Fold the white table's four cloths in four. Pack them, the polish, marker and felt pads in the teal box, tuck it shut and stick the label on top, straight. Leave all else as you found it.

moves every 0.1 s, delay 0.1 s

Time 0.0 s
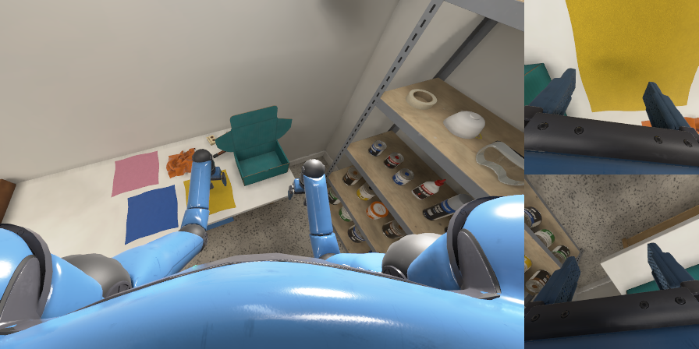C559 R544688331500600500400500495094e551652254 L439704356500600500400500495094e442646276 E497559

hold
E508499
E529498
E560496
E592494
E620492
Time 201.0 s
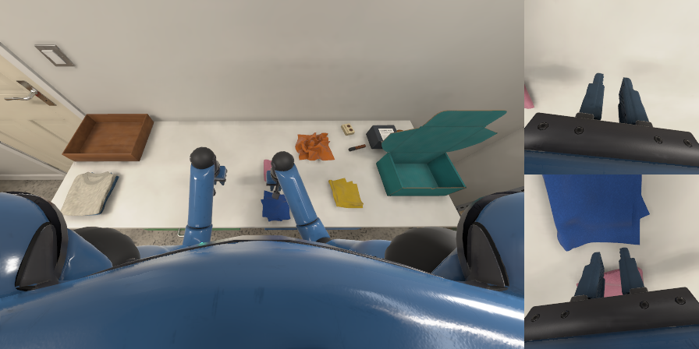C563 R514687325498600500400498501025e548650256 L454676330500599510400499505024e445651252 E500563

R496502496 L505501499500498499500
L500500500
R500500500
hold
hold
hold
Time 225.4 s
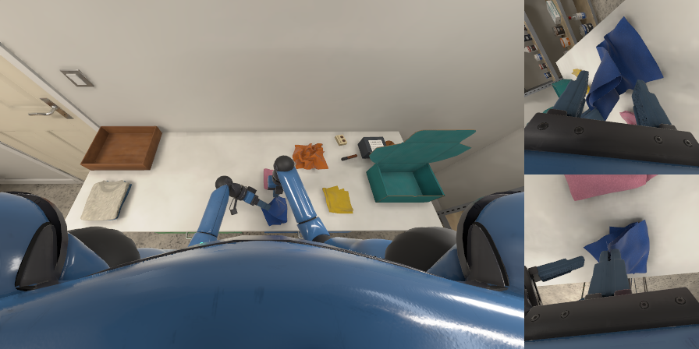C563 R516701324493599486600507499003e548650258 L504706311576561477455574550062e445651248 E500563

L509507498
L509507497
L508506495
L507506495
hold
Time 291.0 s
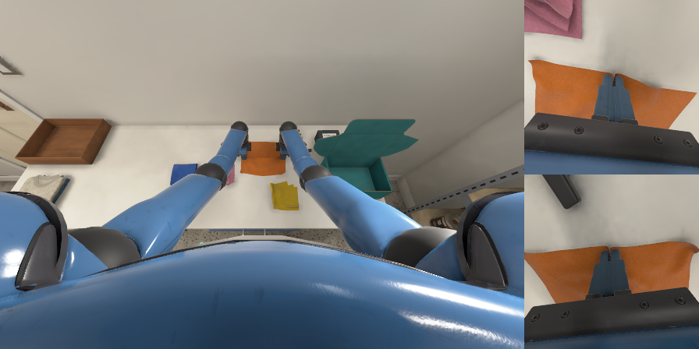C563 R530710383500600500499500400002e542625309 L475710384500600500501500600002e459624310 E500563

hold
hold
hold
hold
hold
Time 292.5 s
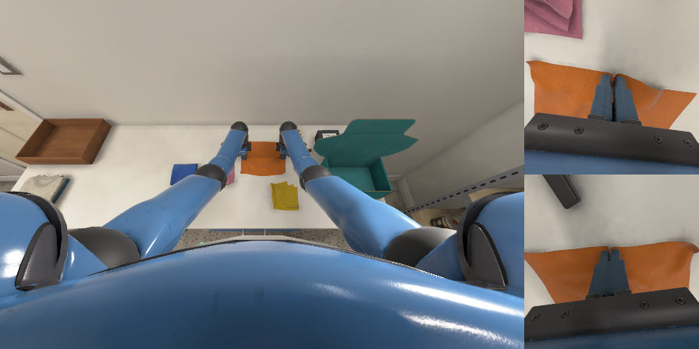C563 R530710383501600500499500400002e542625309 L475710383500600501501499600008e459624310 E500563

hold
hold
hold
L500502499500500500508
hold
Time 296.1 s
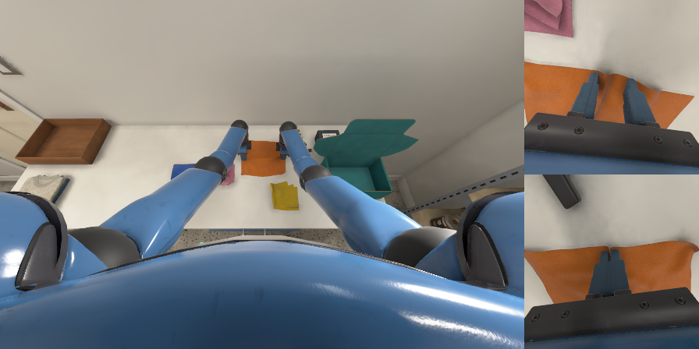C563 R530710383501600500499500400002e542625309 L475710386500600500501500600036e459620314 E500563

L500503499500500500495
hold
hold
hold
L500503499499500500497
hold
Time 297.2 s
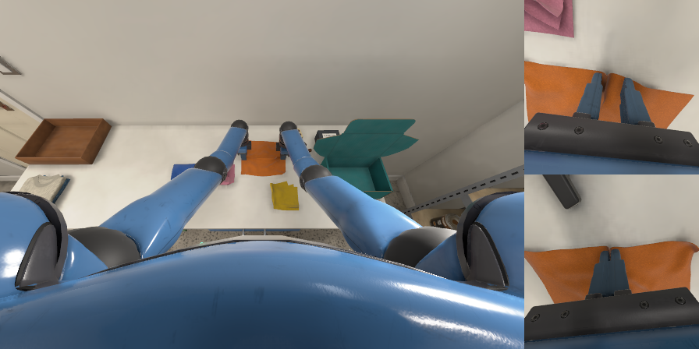C563 R530710383501600500499500400002e542625309 L475710386500600500501500600023e459620314 E500563

hold
hold
L500503499500500500497
L500503499500500500506
L500503500499500500490
hold
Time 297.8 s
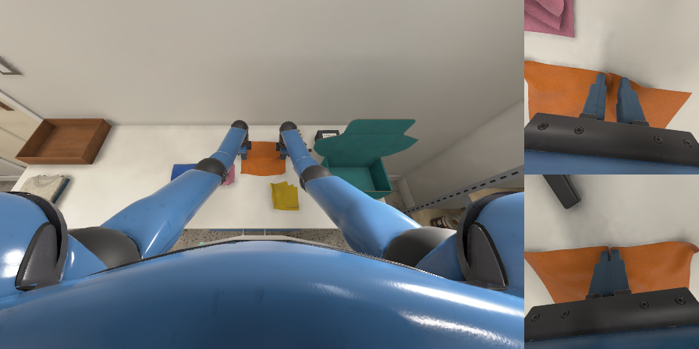C563 R530710383501600500499500400002e542625309 L475710385500600500501500600019e459621313 E500563

L499503500500500500509
hold
hold
hold
L500503500500500500495
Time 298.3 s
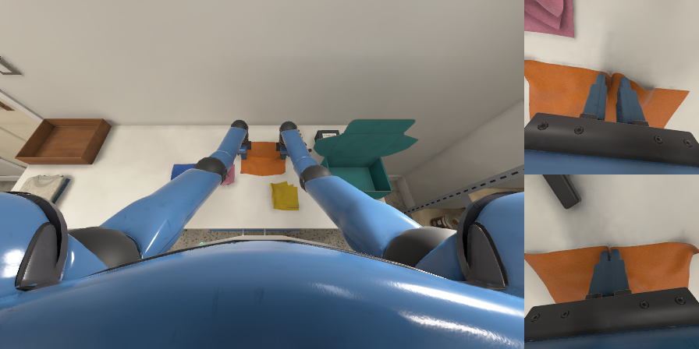C563 R530710383500600500499500400002e542625309 L475710386500600500501500600020e459620314 E500563

hold
hold
hold
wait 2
L500503499500500500496
hold
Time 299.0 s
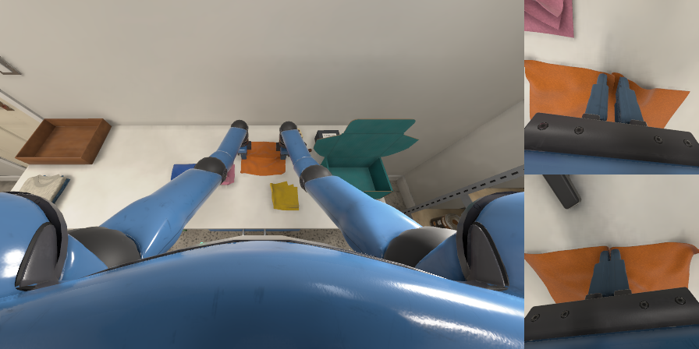C563 R530710383501600500499500400002e542625309 L475710386500600500501500600015e459620314 E500563

hold
hold
L500503499499500500497
hold
hold
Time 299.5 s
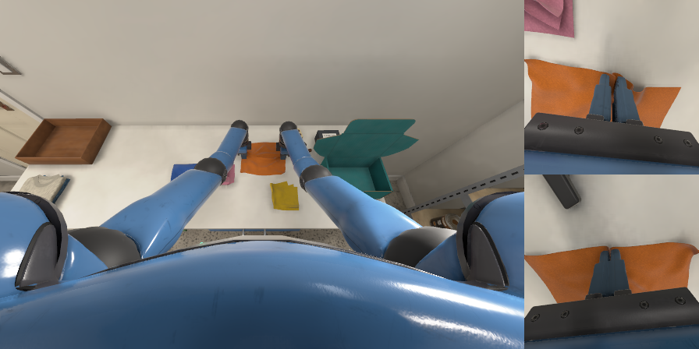C563 R530710383501600500499500400002e542625309 L475710386500600500501500600010e459620314 E500563

hold
L500503500500500500497
hold
hold
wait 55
R500496500 L499496500
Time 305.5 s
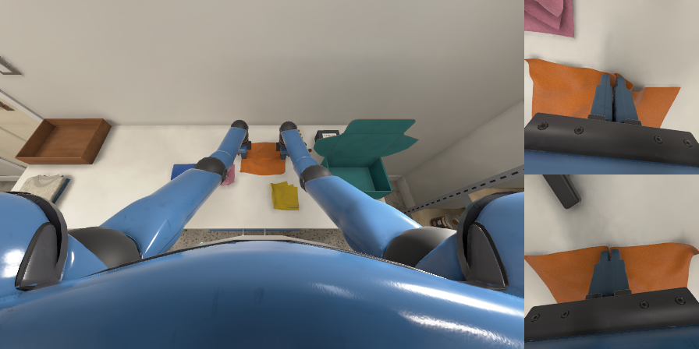C563 R530710383500600500499500400002e542625309 L475710386500600500501500600008e459620314 E500563

R499488500 L499490500
R498483501 L498486500501500500495
R498482500501500500500 L498485499
R499482500 L498484500
R499482501 L499483501
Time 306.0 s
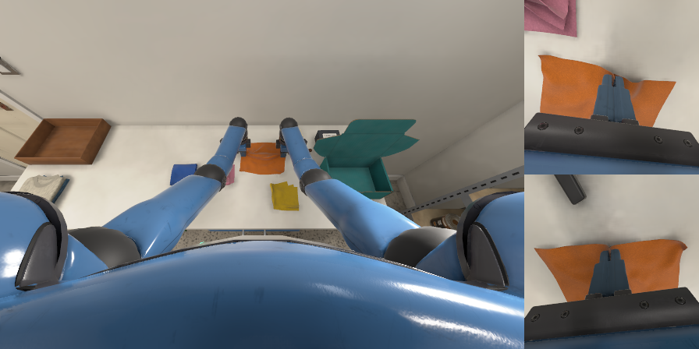C563 R529703383500600501499501400002e542628305 L474704385500600501501499600003e458625309 E500563

R498482502 L499484501
R498483502501500500500 L498484501501500500500
R498482502 L498483501
R498479502501500500500 L498481501501500500500
R498477503502500500500 L498479502502500500500
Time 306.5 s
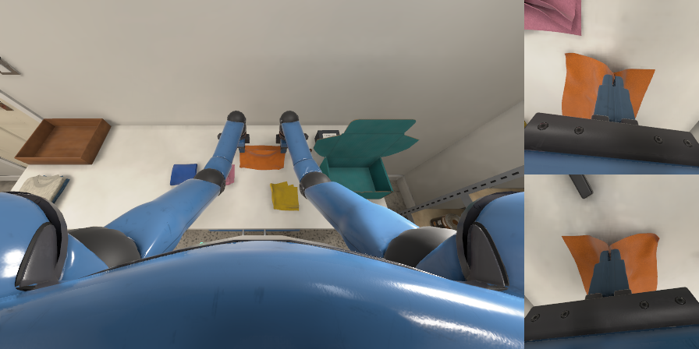C563 R528694383500600502499502400002e542629304 L473695386500600502501498600002e457627306 E500563

R498478504 L497479502
R497479504501500500500 L497480503501500500500
R497480505502500500500 L498482504502500500500
R498483505502500500500 L498485504
R499486506502500500500 L498487504502500500500
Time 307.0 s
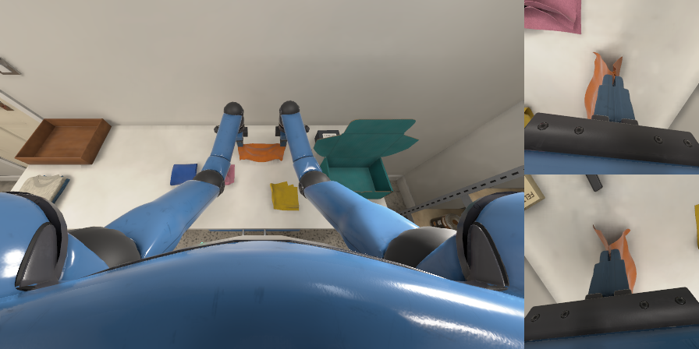C563 R527682386500600505499505400002e541628304 L472684387500600505501495600002e456628306 E500563

R499489506 L499488505
R499492506 L499492505
R499493508501500500500 L499493507
R499494510 L499494509501500500500
R500496510501500500500 L499495510
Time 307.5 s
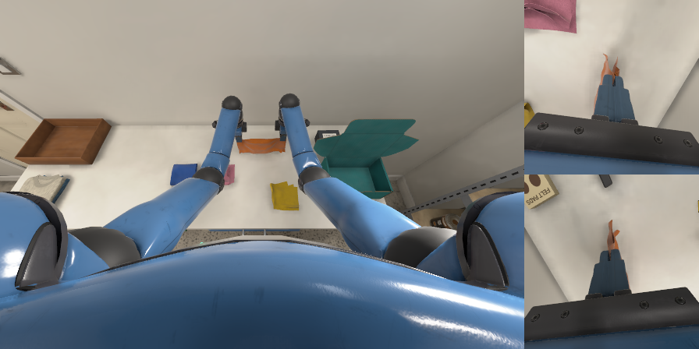C563 R526676390500600507499507400002e541626307 L471678390500600507501493600002e456626308 E500563

R500497510 L500497509501500500500
R500498506 L500498506
hold
hold
hold
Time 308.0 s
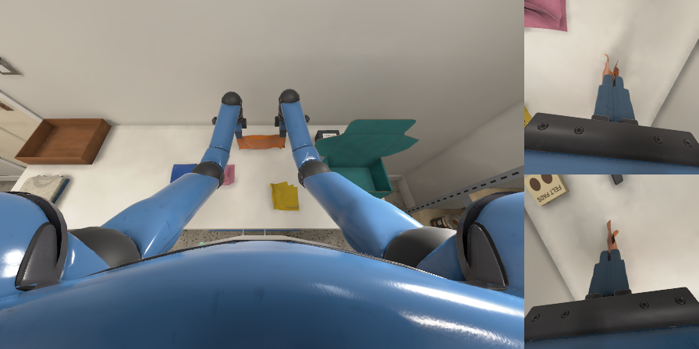C563 R526674393500600508499508400002e540623310 L471677394500600508501492600002e457623311 E500563

hold
hold
R500500500
hold
R500503499501500500500 L500503499501500500500
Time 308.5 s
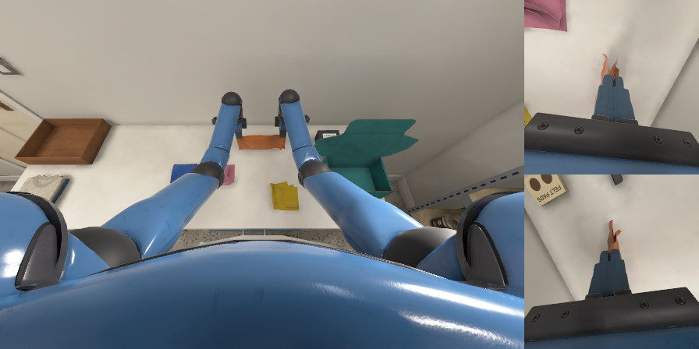C563 R526675393500600508499508400002e540623310 L471677394500600508501492600002e457623311 E500563

R500507498502500500500 L500507498502500500500
R500509497503500500500 L500509497502500500500
R500509497503500500500 L500509497502500500500
R500510495502500500500 L500509496503500500500
R500510494502500500500 L500510494503500500500
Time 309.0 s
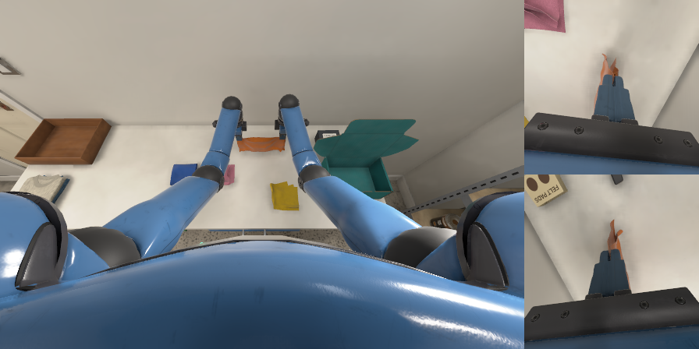C563 R526678393500599512499512401002e541626307 L471681393500599511501489599002e456626308 E500563

R500511493503500500500 L500510494503500500500
R500511492504500500500 L500510493503500500500
R500512490504500500500 L501511490504500500500
R500512488504500500500 L501512488504500500500
R500512485503500500500 L500512486504500500500
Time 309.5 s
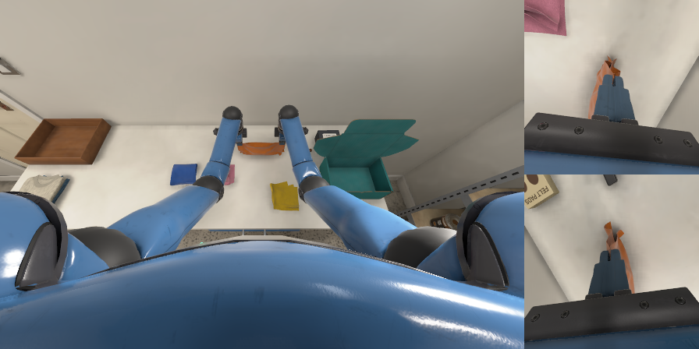C563 R526685388500598517499517402002e542632300 L471687390500598517501483598002e455632301 E500563

R500512484503500500500 L500511486504500500500
R499512484504500500500 L500512485503500500500
R499513484504500500500 L499512484503500500500
R500512484504500500500 L499511485504500500500
R501512484504500500500 L500511485504500500500
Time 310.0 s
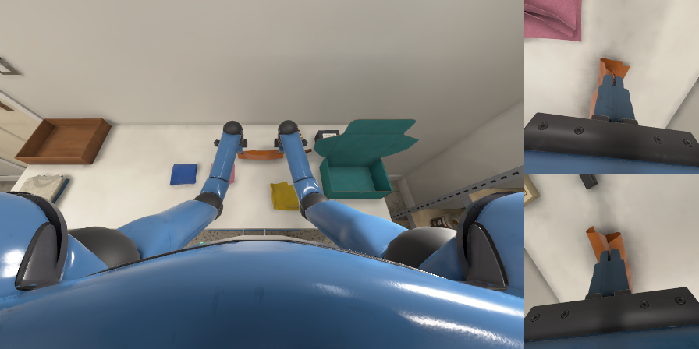C563 R526692380500597524499524403002e543640288 L471693382500597524501476597002e454640289 E500563

R500512484504500500500 L501511485504500500500
R500513484504500500500 L500511485505500500500
R500513484505500500500 L500511486505500500500
R500513484505500500500 L500512485505500500500
R500513484505500500500 L500511485505500500500
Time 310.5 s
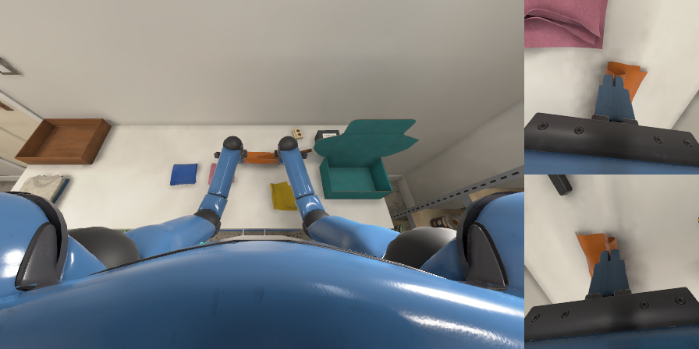C563 R526699371501595532499532405002e545646275 L471700374500595532501468595002e452646277 E500563

R500512484506500500500 L500510485505500500500
R500509485506500500500 L500508487505500500500
R500507486505500500500 L500507487506500500500
R500506487504500500500 L500505488
R500504488 L500503489503500500500
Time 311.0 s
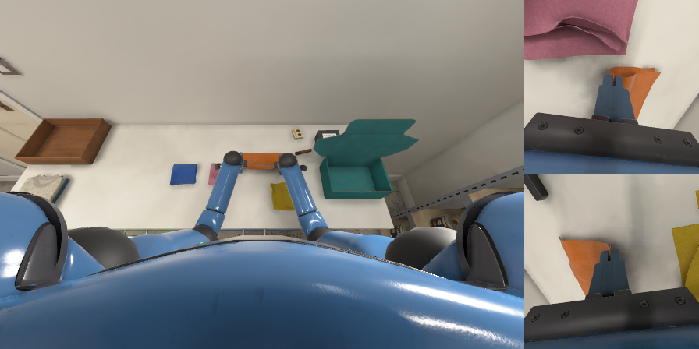C563 R526704363501591541499541409002e548650262 L471705366500591541501459591002e450649264 E500563

R500503489502500500500 L500503489
R500503490 L500503490502500500500
R500503490502500500500 L500502490
R500502490 L500501490502500500500
R500501491502500500500 L500501491
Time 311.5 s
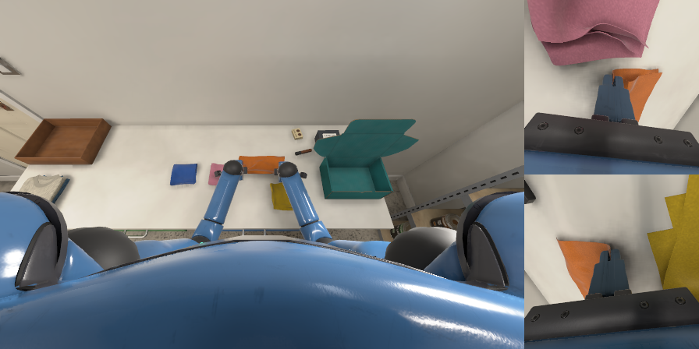C563 R526707357501589545499545411002e550651254 L471707360500589545501455589002e448651257 E500563

R500501492 L500501492502500500500
R500500495501500500500
L500500499
hold
hold
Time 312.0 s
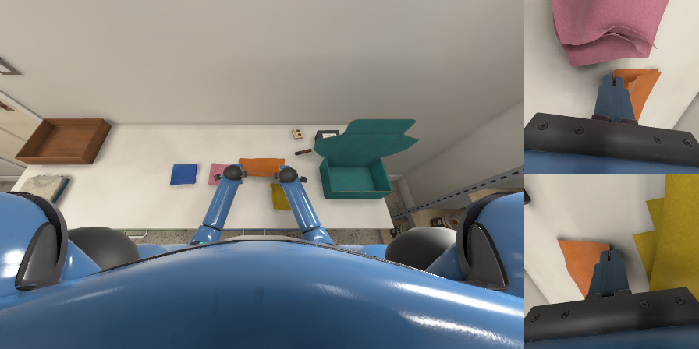C563 R526707354501588547499547412002e551651251 L471707357500588547501453588002e447651253 E500563

R500500500500500500510 L500500500500500500510
R500499499500500500509 L500499499500500500509
hold
hold
hold
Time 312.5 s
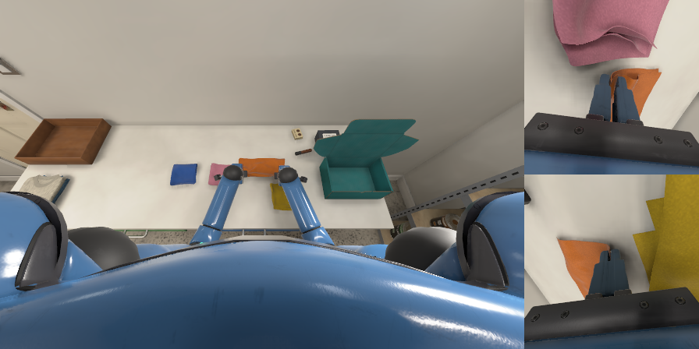C563 R526707353501588547499547412002e551651250 L471707357500588547500453588011e447651253 E500563

hold
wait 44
R500500500500500500511 L500500500500500500511
R500499500 L500499499
R500498498499500500512 L500498498499500500512
R500497495497500500500 L500497495497500500500
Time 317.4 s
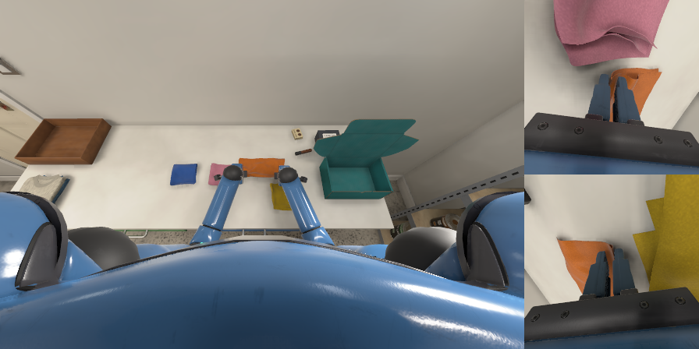C563 R526707353501589546499546411013e551651250 L471707356500588547500453588011e447651253 E500563

R499496492495500500504 L500496492495500500513
R499495489494500500500 L500495489494500500500
R500494488494500500500 L500494489493500500500
R501492490494500500500 L500492490494500500500
R500489493492500500505 L500489493492500500506
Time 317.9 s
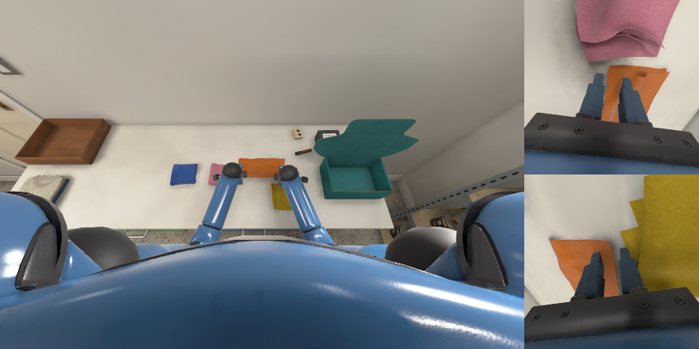C563 R525704348501593538499538407025e551651250 L471704352500593537501463593024e447651253 E500563

R500485496488500500500 L500485495488500500500
R500478497485500500504 L500478497485500500504
R500471499484500500500 L500471499484500500500
R500472500486500500500 L500472500486500500500
R500484500 L500484500
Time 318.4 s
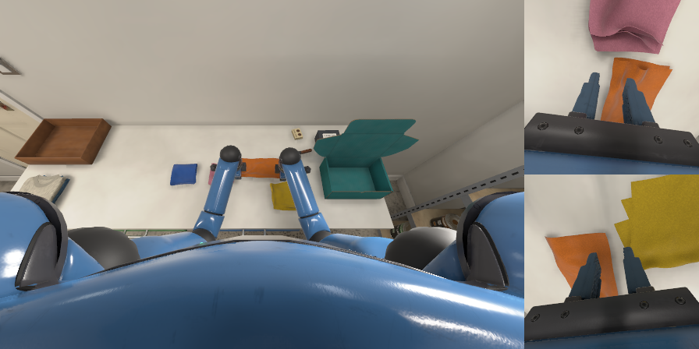C563 R525692346500599514499514401034e548650261 L471692349500599514501486599034e449649263 E500563

R500495499498500500500
hold
hold
R500502500 L500501500
R500508501e500507500 L500507501e500507501
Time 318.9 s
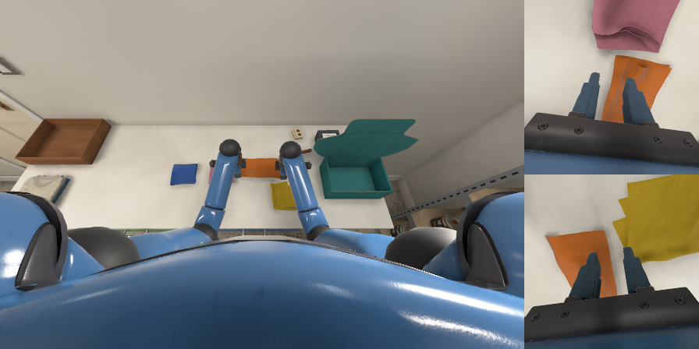C563 R525690346500599511499511401034e547649265 L470690349500599511501489599034e450649268 E500563

R500516500e500516500 L500516500e500516501
R500520500e500521500 L500520500e500521501
R500519500e500521501 L500519500e500521501
R500514500e500516501 L500514500e500516501
R500506500e500508501 Le500508501
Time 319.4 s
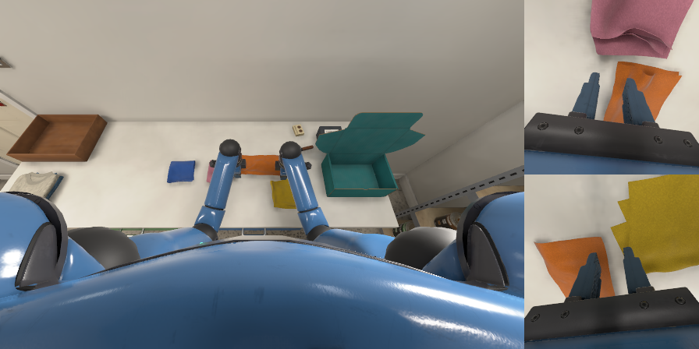C563 R525690346500599510499510401034e547648265 L470690349500599511501489599034e450648267 E500563

hold
L500500499
hold
hold
R510498495501500500500 L508496502499493500500
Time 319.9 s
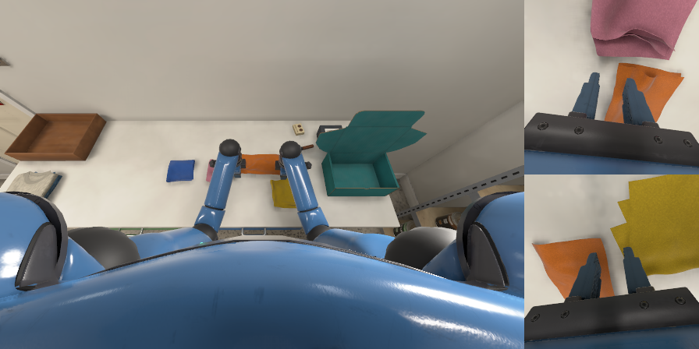C563 R525690346500599510499510401034e547649265 L470690349500599511501489599034e450649267 E500563

R519496491 L515492505499486499503
R522496490502500500500 L518491506499483499500
R521496490503500500500 L518493505499483499500
R520496490503500500500 L518493505499483498500
R519496490502500500500 L518495505498483498500
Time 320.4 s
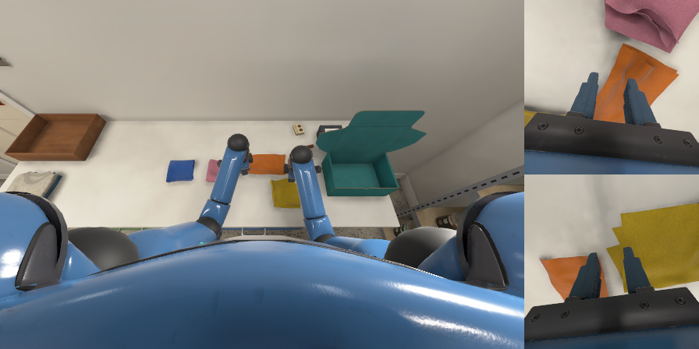C563 R535688341500599514499514401034e550650258 L479686352499600509474491596037e453647272 E500563

R518496491502500500500 L519496506499483499500
R518496492502500500500 L520496506499484499500
R517497491502500500500 L519497506499484498503
R516497491502500500500 L520497506499483498500
R515497491502500499500 L520498506499483499500
